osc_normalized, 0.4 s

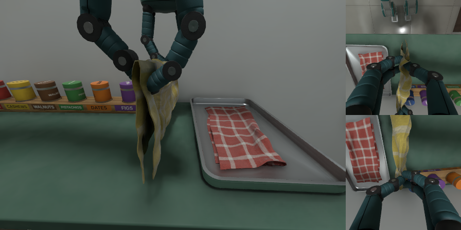R 511 -6 156, 0 0 -100, 13 99 0, 0, tips 0 -5 142, 12 5 145, -12 5 144. L 328 11 157, 0 0 -100, 13 99 0, 0, tips 0 8 142, 12 -6 144, -12 -6 145. Base. Head -3 27. Camera 192 -5 182, 89 -5 -45, -5 -100 0

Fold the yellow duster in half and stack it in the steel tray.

[0.092, -0.212, -0.044, -0.001, -0.006, -0.016, 1.00, 0.000, 0.000, 0.000, 0.000, 0.000, 0.000, 0.000, 0.000, 0.000, 0.104, -0.198, -0.037, 0.000, 0.000, -0.006, 1.00, 0.000, 0.000, 0.000, 0.000, 0.000, 0.000, 0.000, 0.000, 0.000, 0.000, 0.000, 0.000, 0.000, 0.000]
